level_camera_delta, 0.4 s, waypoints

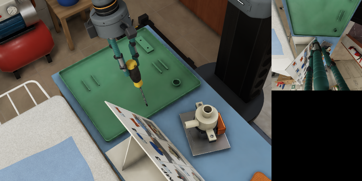R -76 813 675, 19 97 -17, 15 14 98, 38. Base. Camera 1862, -5 81 58, 100 6 0

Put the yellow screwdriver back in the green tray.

R394548525495534493491
